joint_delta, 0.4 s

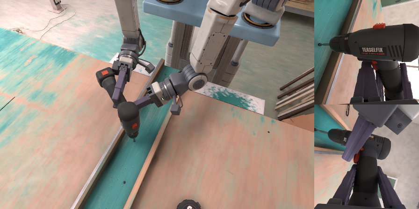R joints 5 56 132 162 89 -101, 800 -153 193, 96 23 -15, 11 17 98, 43. L joints -21 58 109 148 55 98, 797 -130 145, 60 -70 -39, 26 -30 92, 0. Torso joints 770. Camera 1069 71 659, -54 -19 -82, -38 92 4

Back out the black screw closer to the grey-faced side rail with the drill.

R509495496467478485490 L500488506498498502500
